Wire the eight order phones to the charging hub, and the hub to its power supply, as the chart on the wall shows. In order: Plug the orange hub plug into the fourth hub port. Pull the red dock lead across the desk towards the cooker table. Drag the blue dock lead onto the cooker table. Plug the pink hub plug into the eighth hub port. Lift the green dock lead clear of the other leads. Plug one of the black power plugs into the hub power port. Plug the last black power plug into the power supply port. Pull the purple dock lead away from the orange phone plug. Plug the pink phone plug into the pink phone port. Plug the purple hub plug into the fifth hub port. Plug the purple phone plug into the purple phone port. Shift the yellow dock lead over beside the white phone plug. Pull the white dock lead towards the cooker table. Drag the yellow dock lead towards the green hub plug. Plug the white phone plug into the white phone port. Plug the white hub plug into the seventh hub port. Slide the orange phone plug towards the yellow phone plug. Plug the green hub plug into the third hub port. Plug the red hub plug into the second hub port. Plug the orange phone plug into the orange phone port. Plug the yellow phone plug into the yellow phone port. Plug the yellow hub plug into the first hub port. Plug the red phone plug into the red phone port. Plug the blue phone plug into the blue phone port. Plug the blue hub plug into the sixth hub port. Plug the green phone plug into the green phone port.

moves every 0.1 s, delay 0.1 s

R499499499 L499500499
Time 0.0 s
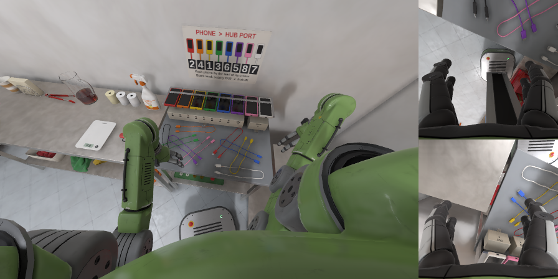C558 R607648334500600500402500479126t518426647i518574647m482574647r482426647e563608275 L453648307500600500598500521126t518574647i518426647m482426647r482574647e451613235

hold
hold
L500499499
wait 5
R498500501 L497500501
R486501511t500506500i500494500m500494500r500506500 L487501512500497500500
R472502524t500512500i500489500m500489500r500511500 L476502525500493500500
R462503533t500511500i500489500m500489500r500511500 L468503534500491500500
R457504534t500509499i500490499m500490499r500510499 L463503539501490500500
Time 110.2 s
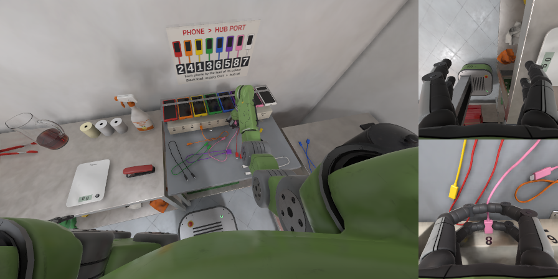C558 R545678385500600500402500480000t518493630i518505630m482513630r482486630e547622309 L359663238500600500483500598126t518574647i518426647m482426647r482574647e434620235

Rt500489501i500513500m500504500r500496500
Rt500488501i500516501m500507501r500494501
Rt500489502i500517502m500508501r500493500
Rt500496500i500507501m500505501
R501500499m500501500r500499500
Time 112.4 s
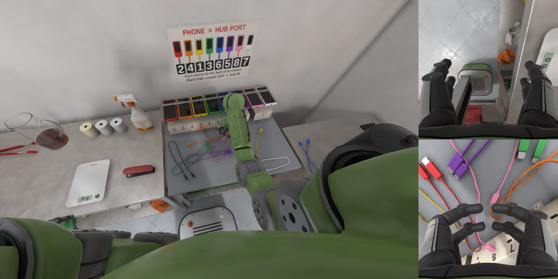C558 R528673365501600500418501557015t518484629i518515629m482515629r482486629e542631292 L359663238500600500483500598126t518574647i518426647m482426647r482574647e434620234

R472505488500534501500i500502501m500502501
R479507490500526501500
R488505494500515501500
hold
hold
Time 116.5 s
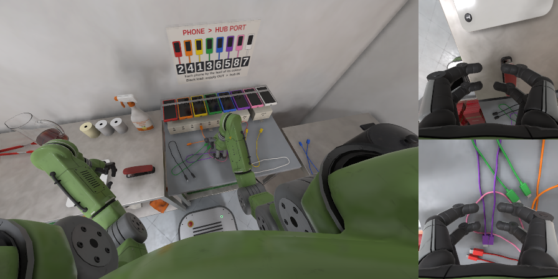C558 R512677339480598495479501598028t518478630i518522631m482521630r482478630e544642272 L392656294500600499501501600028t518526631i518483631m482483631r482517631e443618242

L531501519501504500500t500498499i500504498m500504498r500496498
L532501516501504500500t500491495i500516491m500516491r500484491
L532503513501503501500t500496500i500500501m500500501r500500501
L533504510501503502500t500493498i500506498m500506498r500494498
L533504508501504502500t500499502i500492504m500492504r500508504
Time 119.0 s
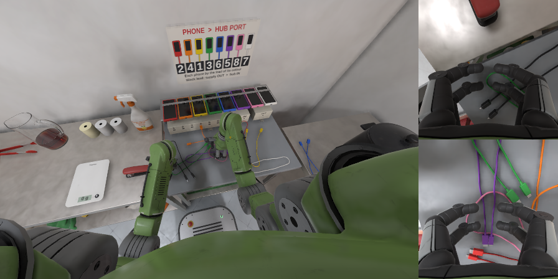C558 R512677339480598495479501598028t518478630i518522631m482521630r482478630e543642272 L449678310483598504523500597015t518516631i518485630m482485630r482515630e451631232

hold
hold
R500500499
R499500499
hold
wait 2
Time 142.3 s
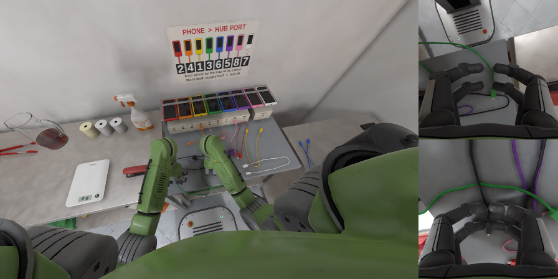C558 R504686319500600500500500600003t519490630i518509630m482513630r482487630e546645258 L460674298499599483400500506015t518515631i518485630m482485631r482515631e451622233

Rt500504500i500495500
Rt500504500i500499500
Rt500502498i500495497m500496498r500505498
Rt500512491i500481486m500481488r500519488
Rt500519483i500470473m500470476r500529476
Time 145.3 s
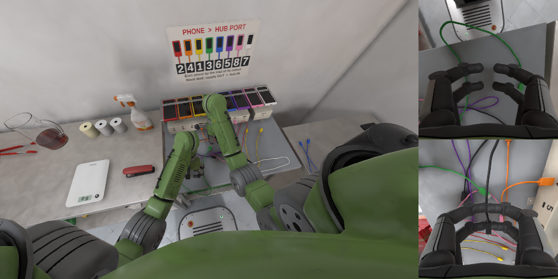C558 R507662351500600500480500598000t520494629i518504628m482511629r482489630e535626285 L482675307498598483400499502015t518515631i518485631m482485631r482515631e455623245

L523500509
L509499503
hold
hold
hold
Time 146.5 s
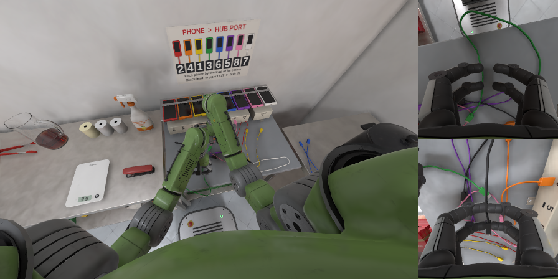C558 R507662351500600500480500598000t520494629i518504628m482511629r482489630e535626284 L490675310500598482400500500015t518515631i518485631m482485631r482515631e459624251

hold
hold
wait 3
L503506503501500500500t500502500i500498500m500498500r500502500
L505514506
L506517507501500500500
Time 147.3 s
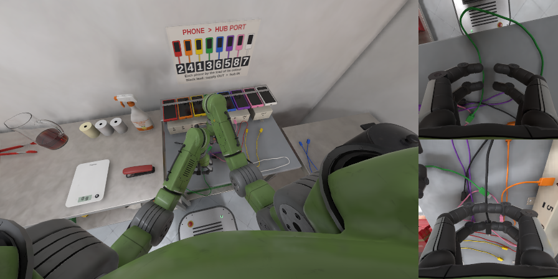C558 R507662351500600500480500598000t520494629i518504628m482511629r482489630e535626285 L491677311500599483400500501017t518516631i518484631m482484631r482516631e460625252

L506516507502500500500
L504516504
L501515501
L500508499
hold
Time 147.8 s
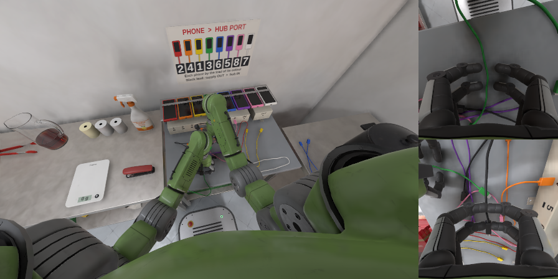C558 R507662351500600500480500598000t520494629i518504628m482511629r482489630e535626284 L493685314499599485400500501019t518517631i518483631m482484630r482517630e461629254

L499502498m500499501
Lt500496500i500503500m500502501r500498501
Lt500494500i500505500m500504501r500496501
Li500505500r500496501
Lt500496500i500505500m500504501r500496501
Lt500497500i500505500m500504501r500496501
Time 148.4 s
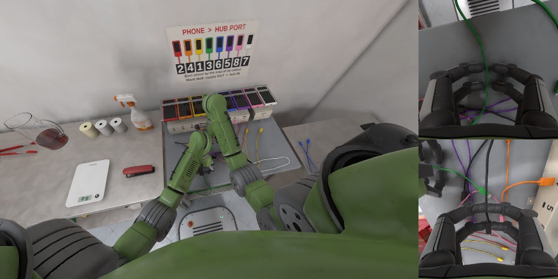C558 R507662351500600500480500598000t520494629i518504629m482511629r482489630e535626285 L493685314500599485400500500009t518512631i518487631m482487630r482514630e461630254

Lt500497500i500505500m500504501r500496501
Lt500496500i500505500m500504501r500496501
Lt500496500i500505500m500504501r500496501
Lt500496500i500505500m500504501r500496501
L499503498t500495499i500506499m500505500r500495500
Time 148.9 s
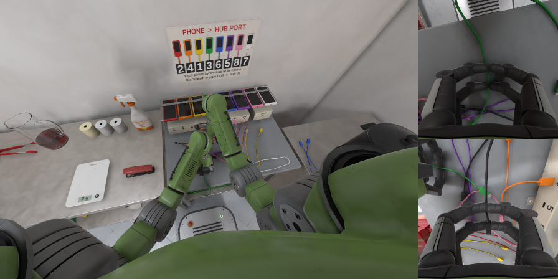C558 R507662351500600500480500598000t520494629i518504629m482511629r482489630e535626285 L493685314500599485400500500000t518507631i518493631m482492630r482508630e461630254

Lt500495499i500506499m500505500r500495500
Lt500494499m500501500r500499500
Lt500493494i500512492m500510494r500490494
Lt500484486i500525480m500523483r500477483
Lt500477478i500534466m500532471r500468471
Lt500475476i500535463m500534467r500466467
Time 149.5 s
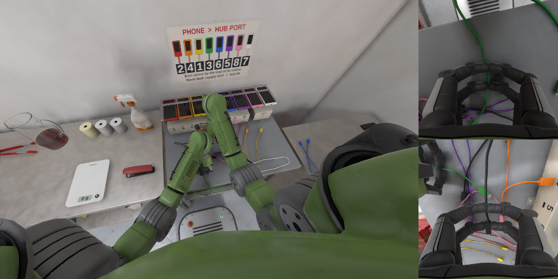C558 R507662351500600500480500598000t520494629i518504629m482511629r482489630e535626285 L493685314500599486400500500000t518504632i518494632m482494630r482506630e461630254

L499501497t500476477m500533468r500467468
L499494497500500500500i500535465
L500485497501500500500r500467469
L500477498503500500500
L500473498504500500500
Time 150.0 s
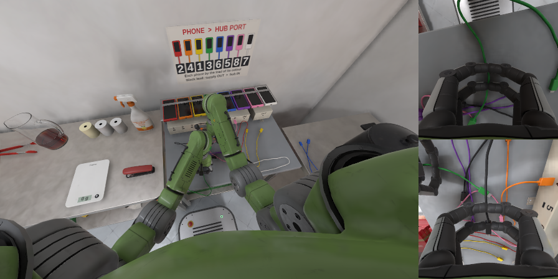C558 R507662351500600500480501598000t520494629i518504629m482511629r482489630e535626284 L493681313500599487400500500000t518504631i518495631m482494630r482506630e461629252

R500499499 L500472497503500500500
L499472496503500500500
L497473493505500499500
L496473490508499498500
L494474486510499497500
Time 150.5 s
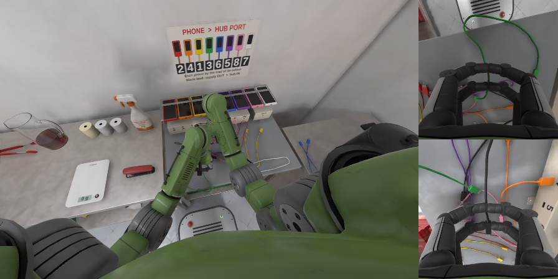C558 R507662351500600499480501598000t520494629i518504629m482511629r482489630e535626284 L492666312501600496400501500000t518504631i518495631m482494630r482506630e459624248

L492475484510500496500
L491476483510500496500
L491476483511500496500
L492478483511500496500
L492480485509500497500
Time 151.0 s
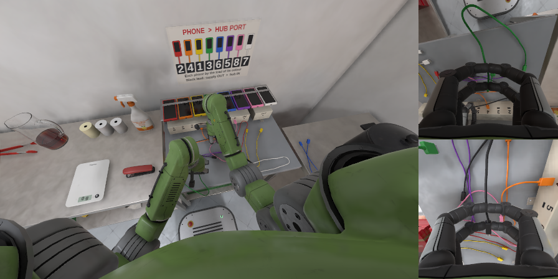C558 R507662351500600500480501598000t520494629i518504628m482511629r482489630e535626285 L488653304509598517400509501000t518504631i518495631m482494630r482506630e452625234

L495487490505500498500
hold
hold
hold
hold
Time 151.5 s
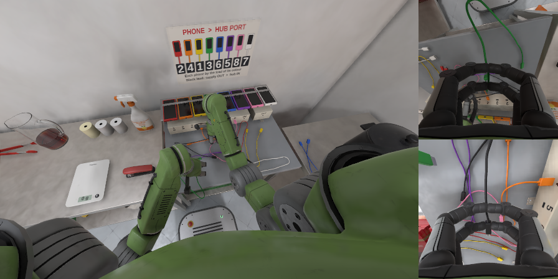C558 R507662351500600500480501598000t520494629i518504628m482511629r482489630e535626285 L487649301512597523401512501000t518504631i518495631m482494630r482506630e448626227

hold
hold
hold
hold
hold
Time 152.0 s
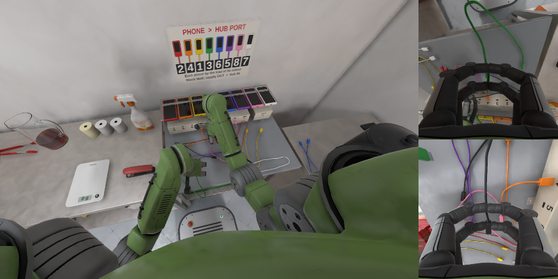C558 R507662351500600500480500598000t520494629i518504628m482511629r482489630e535626285 L487649301512597523401512501000t518504631i518495631m482494630r482506630e448626228

hold
hold
hold
hold
hold
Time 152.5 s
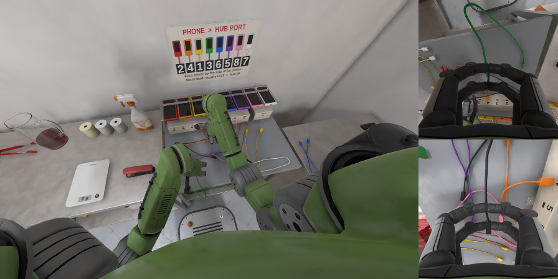C558 R507662351500600500480500598000t520494629i518504629m482511629r482489630e535626285 L487649301512597523401512501000t518504631i518495631m482494630r482506630e448626227

hold
hold
hold
hold
hold
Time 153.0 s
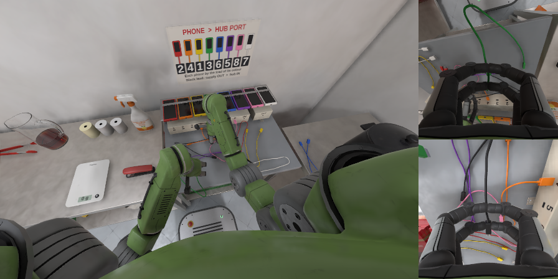C558 R507662351500600500480500598000t520494629i518504629m482511629r482489630e535626285 L487649301512597523401512501000t518504631i518495631m482494630r482506630e448626227

hold
hold
hold
hold
hold
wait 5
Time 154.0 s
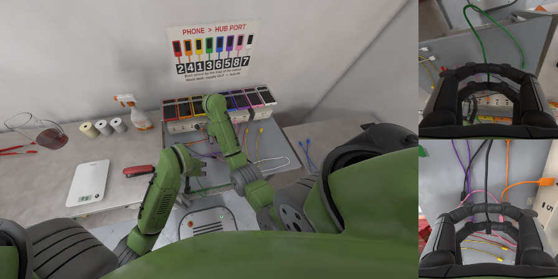C558 R507662351500600500480500598000t520494629i518504629m482511629r482489630e535626285 L487649301512597523401512501000t518504631i518495631m482494630r482506630e448626227

hold
hold
hold
hold
hold
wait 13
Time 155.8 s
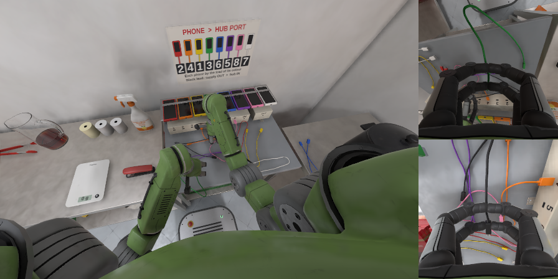C558 R507662351500600500480500598000t520494629i518504629m482511629r482489630e535626285 L487649301512597523401512501000t518504631i518495631m482494630r482506630e448626227

hold
hold
hold
hold
hold
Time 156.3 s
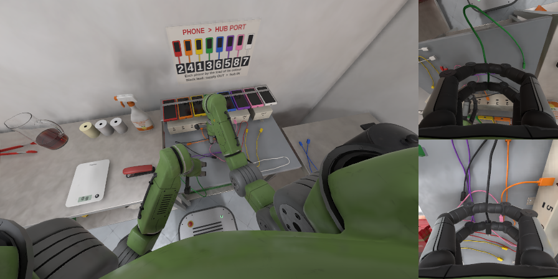C558 R507662351500600500480500598000t520494629i518504628m482511629r482489630e535626285 L487649301512597523401512501000t518504631i518495631m482494630r482506630e448626227

hold
hold
hold
hold
hold
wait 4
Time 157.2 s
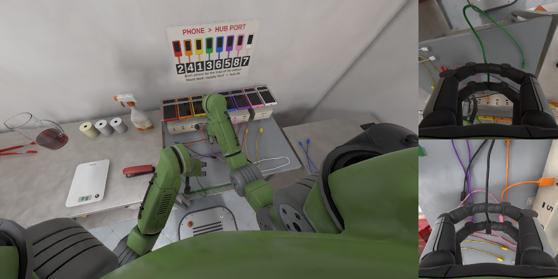C558 R507662351500600500480500598000t520494629i518504629m482511629r482489630e535626285 L487649301512597523401512501000t518504631i518495631m482494630r482506630e448626227

hold
hold
hold
hold
hold
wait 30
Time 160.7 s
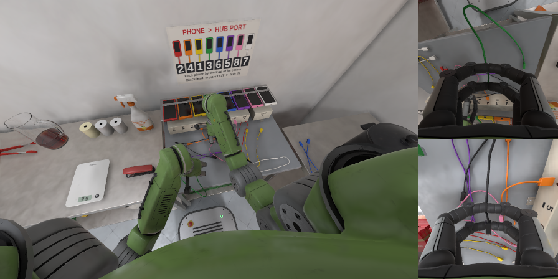C558 R507662351500600500480500598000t520494629i518504628m482511629r482489630e535626285 L487649301512597523401512501000t518504631i518495631m482494630r482506630e448626227

hold
hold
hold
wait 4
R512487505500489500500
R524474512500478500500
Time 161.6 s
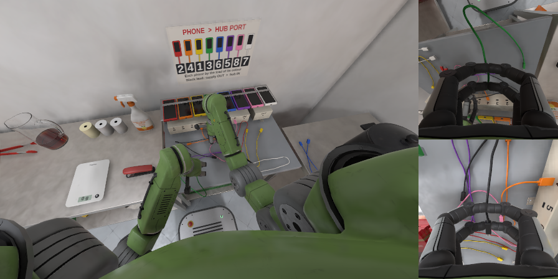C558 R508662351500600499478501598000t520494629i518504628m482511629r482489630e535626285 L487649301512597523401512501000t518504631i518495631m482494630r482506630e448626227

R532468515500473500500
R537468516500471500500
R543475517500469500500
R547485516500469500500
R550496515500471500500
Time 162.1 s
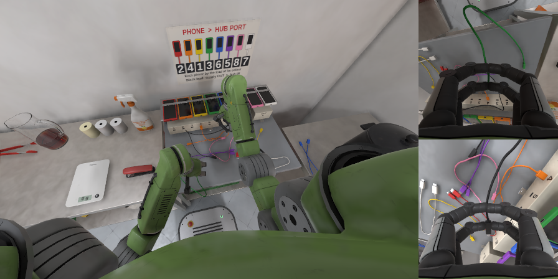C558 R527647360500600499432500573000t520494629i518504628m482511629r482489630e540612289 L487649301512597523401512501000t518504631i518495631m482494630r482506630e448626228

R550504514501473499500
R549512513501473499500
R546519513501472499500
R539528515501469500500
R531537517501466500500
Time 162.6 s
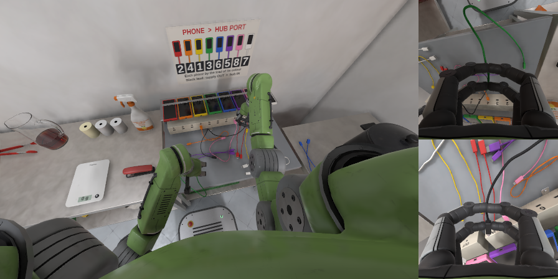C558 R553653368500600500404500529000t520494629i518504628m482511629r482489630e549610294 L486649301512597523401512501000t518504631i518495631m482494630r482506630e448626227

R522542519501466499500
R515544520501468499500
R507539520501480499500
R501531518
R498517511502499500500
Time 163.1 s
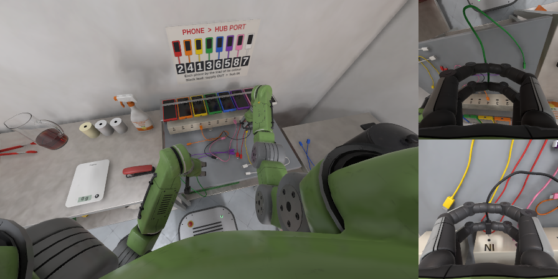C558 R562675379500600498402500479000t520494629i518504628m482511629r482489630e553614302 L486649301511597523401511501000t518504631i518495631m482494630r482506630e448626227

hold
hold
hold
hold
hold
